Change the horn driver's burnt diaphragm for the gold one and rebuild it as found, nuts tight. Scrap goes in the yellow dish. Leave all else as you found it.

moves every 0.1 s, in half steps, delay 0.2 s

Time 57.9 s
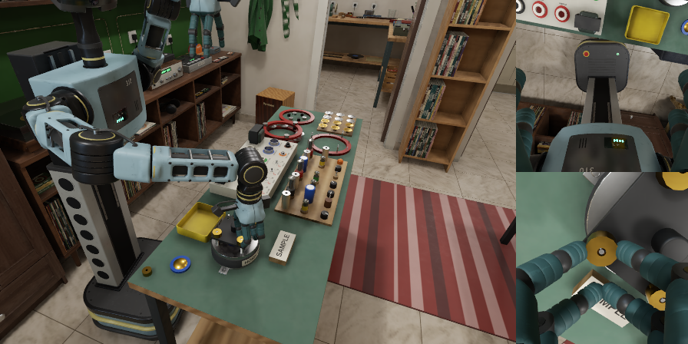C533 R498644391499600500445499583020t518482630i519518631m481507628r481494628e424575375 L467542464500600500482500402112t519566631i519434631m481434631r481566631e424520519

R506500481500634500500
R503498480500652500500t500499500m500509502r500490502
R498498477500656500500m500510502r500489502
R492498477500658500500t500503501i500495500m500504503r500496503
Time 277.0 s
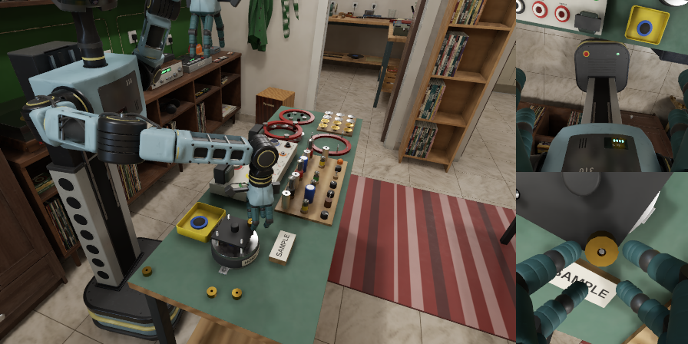C533 R504644407500600500458500591030t519477631i519523631m481521630r481479630e432573387 L467542464500600500482500402112t519566631i519434631m481434631r481566631e425520519

R475498513500344500500r500499500
R473498507500342500500
R473498501500342500500t500504501i500495500m500496501r500505500
R473498497500342500500e486498479
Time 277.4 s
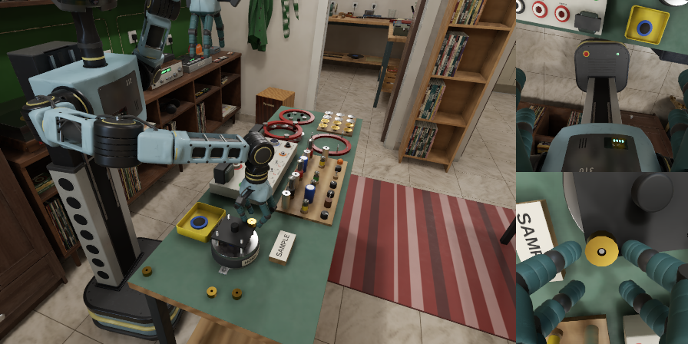C533 R501643410500600500403500525030t519477631i519523631m481522630r481477631e430573384 L467542464500600500482500402112t519566631i519434631m481434631r481566631e425520519

R476498493500350500500t500504500i500495500m500496500r500505500
R483498493500392500500i500498500m500499500r500501500
R490498495500440500500t500508497i500488496m500489496r500511496
R496500499t500516494i500475489m500477490r500523490
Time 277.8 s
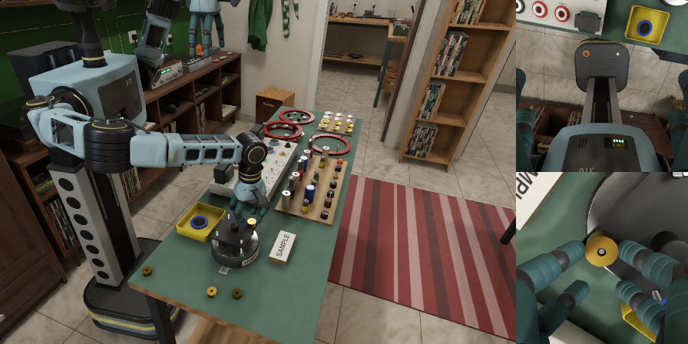C533 R497643409500600500419500442023t519481631i519519632m481519631r481482631e427573380 L467542464500600500482500402112t519566631i519434631m481434631r481566631e425520519

Rt500523490i500466481m500469483r500531483
Rt500521490i500468482m500478487r500522487
Rt500518493i500472486m500485493r500514493
R502498506500528500500t500511496i500481492m500494498r500505498
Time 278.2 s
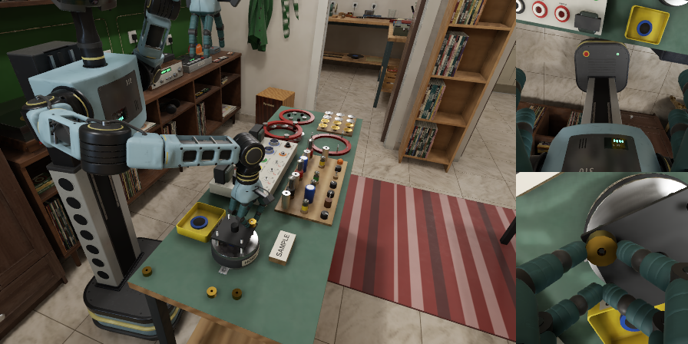C533 R497644409500600500430500429018t519483630i519517631m481506626r481495626e427573380 L467542464500600500482500402112t519566631i519434631m481434631r481566631e425520519

R507498508500574500500t500506499i500488496m500501501r500499501
R515498512500618500500m500502501r500498501
R520498510500646500500m500501500r500499500
R524498507500654500500t500508497m500499499r500501499
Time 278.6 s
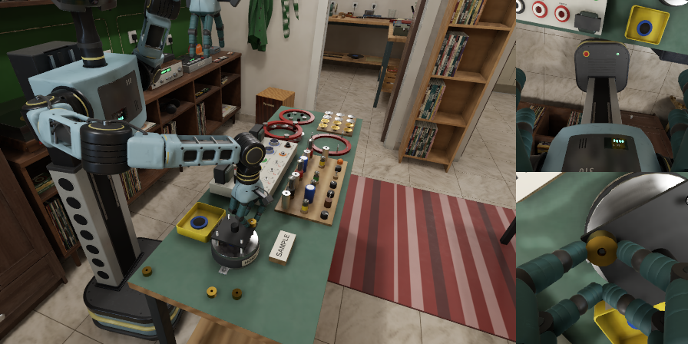C533 R497644409500600500416500446019t519482631i519518631m481507628r481493628e428573381 L467542464500600500482500402112t519566631i519434631m481434631r481566631e425520519

R523498500500658500500i500486495m500498499r500502499
R523498494500658500500t500509497i500485495m500497499r500503499e519496529
R519498489498658501500t500510497i500483494m500496499r500504499
R516498486497658499500t500511496i500481492m500494497r500506497
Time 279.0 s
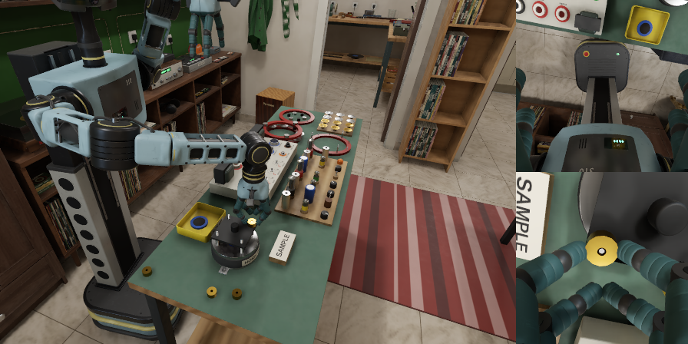C533 R501644410500600500404499528019t519483631i519518631m481507627r481493627e431573385 L467542464500600500482500402112t519566631i519434631m481434631r481566631e425520519

R512498481499658498500i500481493m500495498
R507498478499658498500i500483493m500496498r500504498
R502498476500656500500t500509497i500484494m500497499r500503499
R496498476500656500500t500505498i500492497m500498499r500502499
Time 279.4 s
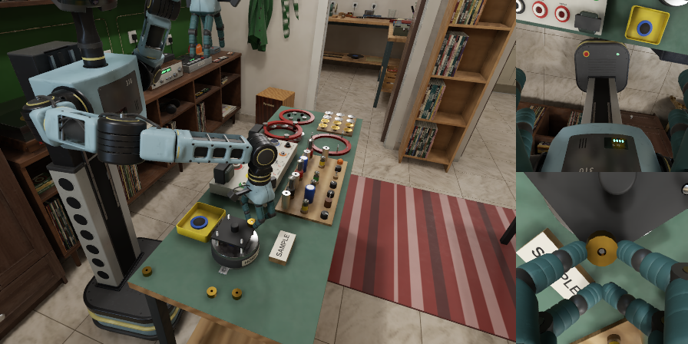C533 R505644407500600500462500593019t518483631i519518631m481506627r481494627e432572387 L467542464500600500482500402112t519566631i519434631m481434631r481566631e425520519

R490498478500656500500t501500500i500499500m500499500r500501500
R491498486t500498500i500502500m500502500r500498500
R498498501500510500500t500496500i500504500m500504500r500496500
R503498514500420500500t500495500i500505500m500510501r500490501
